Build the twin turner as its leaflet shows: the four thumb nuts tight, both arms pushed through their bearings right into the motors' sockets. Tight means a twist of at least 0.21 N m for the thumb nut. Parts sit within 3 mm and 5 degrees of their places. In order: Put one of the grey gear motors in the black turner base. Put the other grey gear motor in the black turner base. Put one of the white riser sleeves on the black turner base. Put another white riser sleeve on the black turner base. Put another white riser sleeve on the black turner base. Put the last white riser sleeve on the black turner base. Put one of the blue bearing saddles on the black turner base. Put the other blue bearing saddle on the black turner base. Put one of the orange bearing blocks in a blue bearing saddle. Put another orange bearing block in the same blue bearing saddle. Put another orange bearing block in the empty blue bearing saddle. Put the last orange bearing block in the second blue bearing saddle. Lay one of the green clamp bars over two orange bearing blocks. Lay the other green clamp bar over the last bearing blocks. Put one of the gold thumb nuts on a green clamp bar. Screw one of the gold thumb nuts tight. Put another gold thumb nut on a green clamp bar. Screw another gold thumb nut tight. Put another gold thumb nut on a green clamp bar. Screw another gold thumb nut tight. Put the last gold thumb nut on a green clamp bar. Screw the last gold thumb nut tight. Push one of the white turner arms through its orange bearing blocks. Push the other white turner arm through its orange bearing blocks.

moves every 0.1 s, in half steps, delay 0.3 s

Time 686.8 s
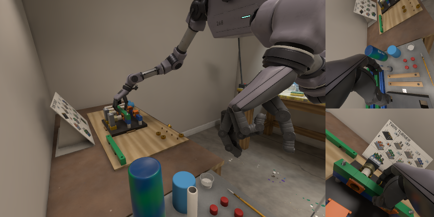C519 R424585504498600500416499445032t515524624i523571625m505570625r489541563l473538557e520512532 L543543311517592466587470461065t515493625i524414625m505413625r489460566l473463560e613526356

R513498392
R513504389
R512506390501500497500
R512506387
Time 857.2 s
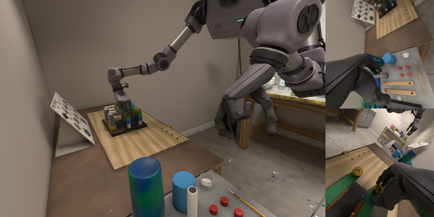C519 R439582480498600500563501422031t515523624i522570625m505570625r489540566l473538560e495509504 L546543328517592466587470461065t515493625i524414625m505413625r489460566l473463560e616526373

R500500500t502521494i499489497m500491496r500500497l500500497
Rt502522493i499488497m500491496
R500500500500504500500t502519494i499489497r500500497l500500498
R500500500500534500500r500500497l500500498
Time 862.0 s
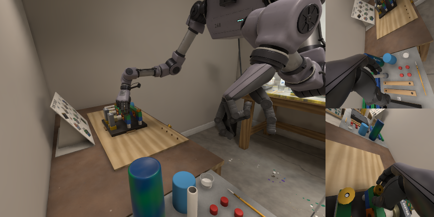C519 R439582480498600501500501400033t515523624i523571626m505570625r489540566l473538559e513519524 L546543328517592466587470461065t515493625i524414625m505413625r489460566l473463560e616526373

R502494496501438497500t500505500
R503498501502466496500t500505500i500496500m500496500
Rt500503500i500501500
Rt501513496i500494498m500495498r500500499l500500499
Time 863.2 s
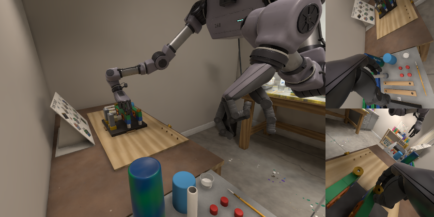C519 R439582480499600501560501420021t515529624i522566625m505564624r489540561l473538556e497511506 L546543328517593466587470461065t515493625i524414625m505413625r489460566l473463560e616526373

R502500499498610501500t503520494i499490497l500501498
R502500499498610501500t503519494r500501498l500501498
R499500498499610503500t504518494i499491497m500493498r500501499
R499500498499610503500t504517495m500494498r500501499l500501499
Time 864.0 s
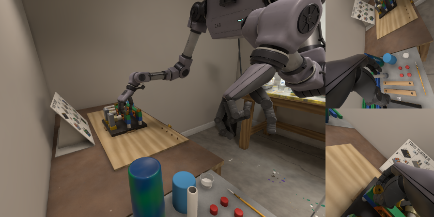C519 R439582479501600500421501438021t514529624i522566625m505565624r488542556l472540551e532527525 L546543328517592466587470461065t515493625i524414625m505413625r489460566l473463560e616526373

R498498501503610501500
R498498501503610501500t503519494i499488497
R498498501503610501500t503520493m500492497
R498498501503610501500i499488496
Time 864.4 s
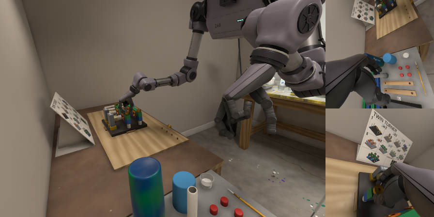C519 R439582479500600499401500513021t515529624i522566625m505565624r488543555l472540551e539532508 L546543328517592466587470461065t515493625i524414625m505413625r489460566l473463560e616526373

R498498501504610499500
R498498501503606498500
R498498501502592499500t501510497i500494499m500496499
R501496502502568499500t500500501i500500501m500501500
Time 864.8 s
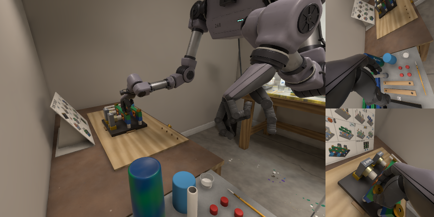C519 R439582479499600499440501580021t515529624i522566625m505565624r488543555l472540551e530529491 L546543328517592466587470461065t515493625i524414625m505413625r489460566l473463560e616526373

R501496502502538499500t501500500i500501500
R501500502t501500500i500501500m500501500
R498502501500478500500t500500499i500501500m500501500
R498502501500434500500i500502500m500502500
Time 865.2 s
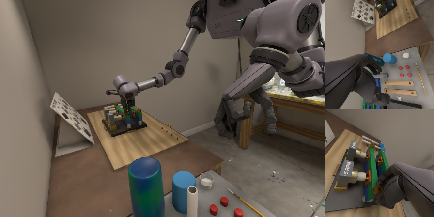C519 R439582479499600500501500600023t514528624i522566625m505565624r488543555l472540551e515520480 L546543328517592466587470461065t515493625i524414625m505413625r489460566l473463560e616526373

R502502499499406498500t500498500i500503500m500503500
R502500499500396500500t500498500i500502500m500503500
R500500500500392500500m500501500r500500501
R501500502500390500500r500498504l500499503
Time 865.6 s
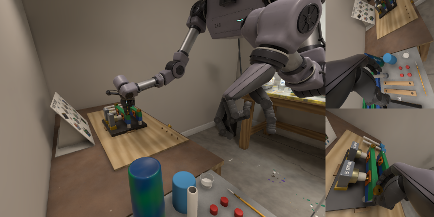C519 R438582479500600500486500599026t515526624i522568625m505567624r488543555l472540551e518523482 L546543328517592466587470461065t515493625i524414625m505413625r489460566l473463560e616526373

R500500500498392501500t500499500m500500501r500497506l500499504
R502498499498392501500m500501501r500498506l500499504
R502498499498392501500r500499506l500499504
R500498500498392501500i500501500r500500504l500499504
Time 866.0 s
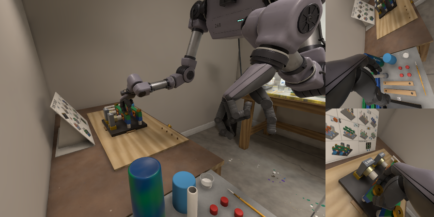C519 R439582479501600501422500563030t515524624i523570625m505569624r488542557l472540552e534531495 L546543328517593466587470461065t515493625i524414625m505413625r489460566l473463560e616526373

R501498502498392501500r500500503l500499503
R500498500498392501500l500499502
R500498500497392499500
R500498500497394499500
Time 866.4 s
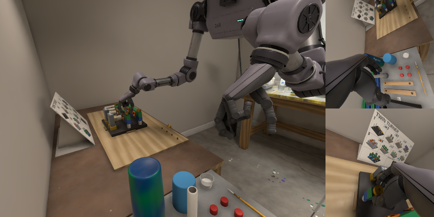C519 R439582479501600501400501500031t515524624i523570625m505570625r489540564l473538557e538532512 L546543328517593466587470461065t515493625i524414625m505413625r489460566l473463560e616526373

R500498500497394499500
R500498500497392499500
R497496499499392498500
R497496499498394497500
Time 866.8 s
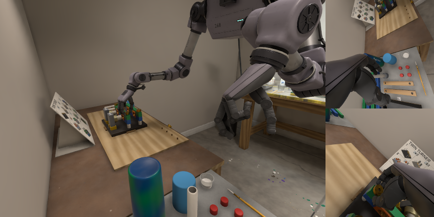C519 R439582479500600502435501424031t515524624i523571625m505570625r489540566l473537559e529526527 L546543328517593466587470461065t515493625i524414625m505413625r489460566l473463560e616526373

R499496498498394497500
R499498498499394498500
R499498498501408497500t500503500i500496500m500497500
R499496496501432497500t500504500i499495500m500495500
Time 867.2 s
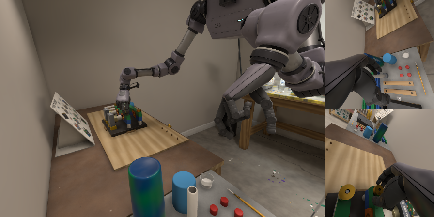C519 R439582480499600501507501400031t515524624i523571625m505570625r489540566l473537559e511519522 L546543328517592466587470461065t515493625i524414625m505413625r489460566l473463560e616526373

R503498498502462499500t500504500i499495500m500495500
R504500499502482499500t500504500i500496500m500496500
R502500499t501505499i500497499m500498499
Rt502517495i499492497m500493497r500501498l500501498
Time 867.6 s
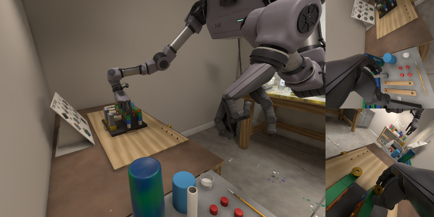C519 R439582480499600500565500424026t515526624i522568625m505567625r489540566l473537559e496509504 L546543328517592466587470461065t515493625i524414625m505413625r489460566l473463560e616526373

Rt503527490i499487495m500488494r500500497l500500497
R500500500500524500500t503525491i499488496m500489495r500500497
R500500500500566500500t503525492i499487497m500489496r500500497l500500498
R500500500500594500500r500500497l500500498
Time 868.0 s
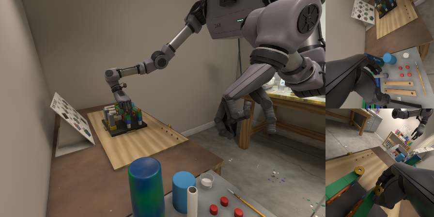C519 R439582480499600500571501430023t515527624i522565625m505565625r489540566l473537559e494508501 L546543328517592466587470461065t515493625i524414625m505413625r489460566l473463560e616526373

R502498499498604501500t503523492i499487496m500490496r500500497l500500498
R502500499498608501500t503519494i499489497m500491497r500500497l500500498
R502500499497608502500t503516495i499491497m500493497r500501497l500501498
R502500499497606502500t503514496i499492498m500494498l500501498
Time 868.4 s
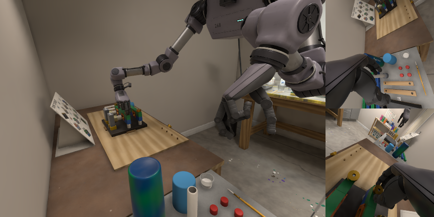C519 R439582480500600501547501412020t514529624i522565625m505564625r489540562l473538556e503515513 L546543328517593466587470461065t515493625i524414625m505413625r489460566l473463560e616526373

R502500499498610501500t503512497i499493498m500495498r500501498l500501498
R502500499498610501500t503511497r500501498
R502500499499606503500r500501499l500501499
R502500499499606503500t502513497r500501499
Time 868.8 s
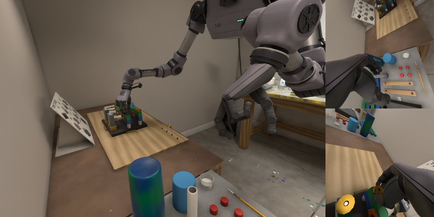C519 R439582479500600501464501407021t514529624i522565625m505564625r488541558l473538553e521522528 L546543328517593466587470461065t515493625i524414625m505413625r489460566l473463560e616526373

R499500498501608502500t502514496i499491497m500493497l500501499
R499500498501608502500t502515495
R499500498502608503500t502515496
R500498500502606503500t503517495i499490497
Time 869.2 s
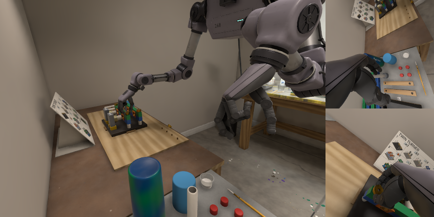C519 R439582479501600500414501450022t515528624i522566626m505565625r488542556l472539552e535529521 L546543328517592466587470461065t515493625i524414625m505413625r489460566l473463560e616526373

R500498500503606501500t503519494i499489497m500492497
R500498500502608499500t503520494m500491497
R499498498503608501500
R500498500503608501500
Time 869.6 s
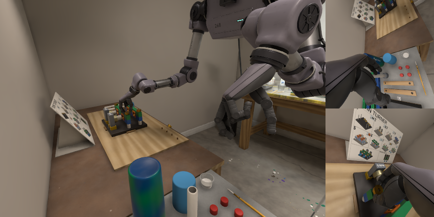C519 R439582479500600499406500534021t515528624i522565625m505564625r488543556l472540551e538532503 L546543328517592466587470461065t515493625i524414625m505413625r489460566l473463560e616526373

R500498500500606500500
R498498501502594499500t501509498i500494499m500496499
R501498502502566499500t501500500i500499500m500499500
R501498502502538499500t501500500i500501500m500501500
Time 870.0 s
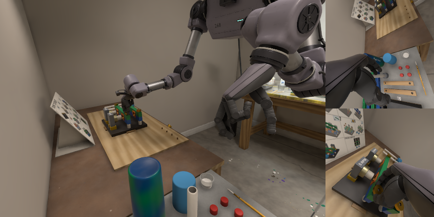C519 R439582479499600500448500585021t515529624i522565625m505564625r488543556l472540551e526527487 L546543328517592466587470461065t515493625i524414625m505413625r489460566l473463560e616526373

R500500500t502500500i500501500
R497500499500478500500t501500500i500501500m500501500
R498502501500432500500i500501500m500501500
R503502501499400498500t501497499i500504499m500503499
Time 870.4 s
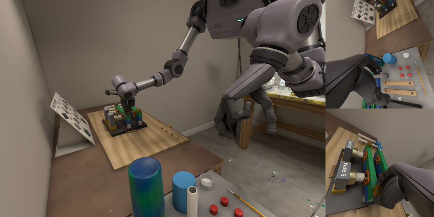C519 R439582479499600500506500600024t513526624i522566626m505564625r488543556l472540551e514520480 L546543328517592466587470461065t515493625i524414625m505413625r489460566l473463560e616526373

R503502501500388500500m500504499
R500500500501386502500i500502500m500502500
R502500499501386502500t500499500m500501500r500499503l500499503
R502498499500386500500t500500501m500501501r500499505l500499504
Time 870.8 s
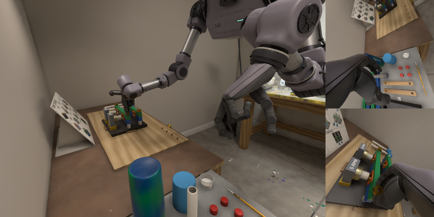C519 R439582479500600500467500594027t515525624i522568625m505567625r488543556l472540551e523526485 L546543328517592466587470461065t515493625i524414625m505413625r489460566l473463560e616526373

R500498500498386501500r500499505l500499505
R500498500498384501500r500499506l500499505
R501498502498384501500r500499505l500499504
R500498500498402501500t500499500i500502500m500502500r500499504l500499503
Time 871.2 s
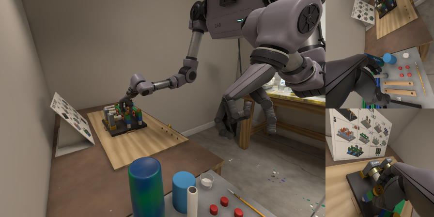C519 R439582479501600501408500540032t515523624i523570625m505569625r488542558l473539553e537532500 L546543328517593466587470461065t515493625i524414625m505413625r489460566l473463560e616526373

R500498500497432499500
R501498497497462499500
R500498500497482499500t500499500
hold
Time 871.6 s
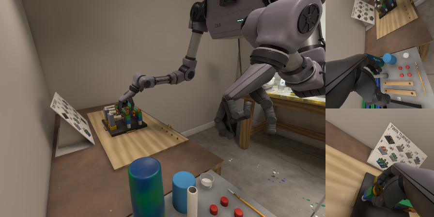C519 R439582479499600502407500463032t515523624i523571625m505571625r489540565l473538559e537530519 L546543328517593466587470461065t515493625i524414625m505413625r489460566l473463560e616526373

hold
hold
R499502498
Rt500502500i500498500m500498500
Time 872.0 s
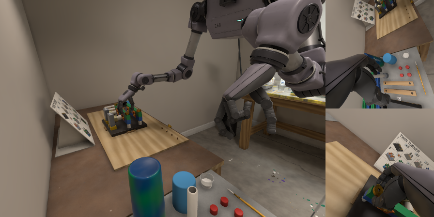C519 R439582479500600501415500448035t515522624i523572625m505572625r489540566l473538559e534529523 L546543328517592466587470461065t515493625i524414625m505413625r489460566l473463560e616526373

Rt500505500i499494500m500494500
Rt500509500i499491500m500491500
Rt500511500i499490500m500490500
Rt500501500i499494500m500494500
Rt501507498i500497499m500497498
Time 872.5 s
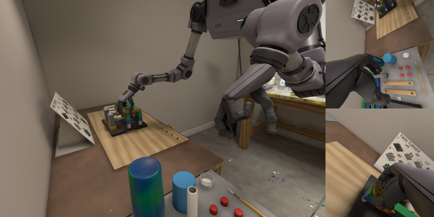C519 R439582479500600500415500448031t515524624i523570625m505570626r489540566l473538559e534529523 L546543328517592466587470461065t515493625i524414625m505413625r489460566l473463560e616526373

Rt502520493i499492496m500492495r500500498l500500498
Rt503531488i499486495m500487493r500500497
Rt503532487i499484494m500484493l500500497
Ri499483494r500500497
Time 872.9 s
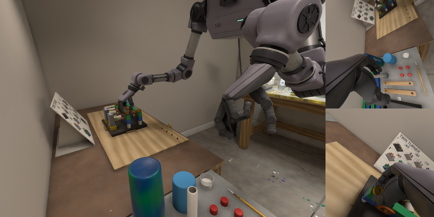C519 R439582479499600500415500448023t515526625i522564626m505564627r489540566l473538559e534529523 L546543328517592466587470461065t515493625i524414625m505413625r489460566l473463560e616526373

R497498499500504500500m500483493r500500497l500500498
R497498499500524500500l500500498
R497498499500546500500r500501497l500500498
R498500501501556502500
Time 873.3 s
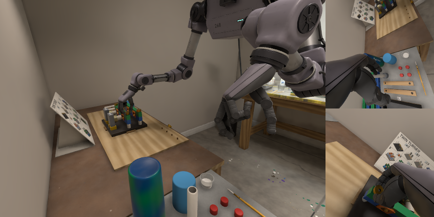C519 R439582479500600500415500448020t515529624i522564625m505565625r489540562l473538556e534529523 L546543328517592466587470461065t515493625i524414625m505413625r489460566l473463560e616526373

R498500501501556502500t506532487i499485495r500501497l500501498
R498498501500558500500
R499500503500558500500
R499500503503558501500r500501499l500501499
